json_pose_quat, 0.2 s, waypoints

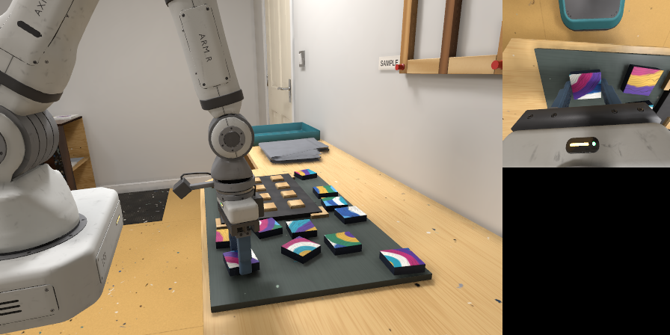R 396 -44 834, 1 0 -100, -6 100 0, 53. Base. Camera 311 -566 1156, 20 94 -28, 97 -23 -6
{"arm": {"position": [0.396, -0.044, 0.834], "rotation": [0.003, -0.030, 1.000, -0.002], "gripper": 0.053}, "base": [0.000, 0.000, 0.000]}

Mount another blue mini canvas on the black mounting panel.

{"arm": {"position": [0.400, -0.032, 0.861], "rotation": [0.004, -0.063, 0.998, -0.002], "gripper": 0.045}}
